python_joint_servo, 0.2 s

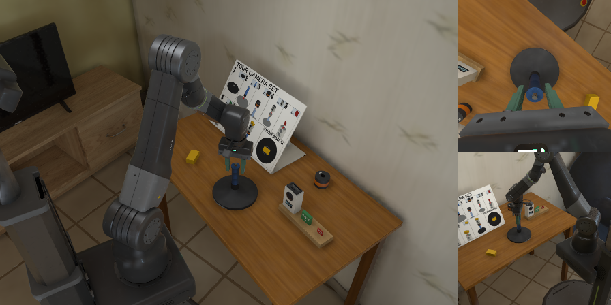R joints -34 42 96 0 42 167, 477 198 130, 0 0 -100, -73 69 0, 42. Torso joints 440. Base. Camera -45 -709 1165, 35 65 -68, 88 -48 0
arm.servo_j([-0.585, 0.731, 1.671, -0.001, 0.739, 2.915])
arm.gripper.move(0.042)
torso.move(0.440)
base.move(0.000, 0.000, 0.000)

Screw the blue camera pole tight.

arm.servo_j([-0.587, 0.732, 1.672, -0.001, 0.738, 2.791])
